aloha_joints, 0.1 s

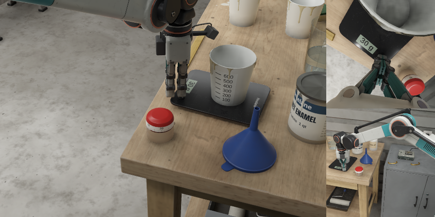R joints -29 71 117 0 90 48, 762 410 46, 0 0 -100, -32 -95 0, 0. Torso joints 231. Camera 427 -321 620, 30 73 -62, 92 -38 0
[-0.509, 1.231, 2.046, 0.001, 1.568, 0.835, 0.00, 0.231]

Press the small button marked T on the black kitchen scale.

[-0.509, 1.239, 2.051, 0.001, 1.568, 0.835, 0.00, 0.231]
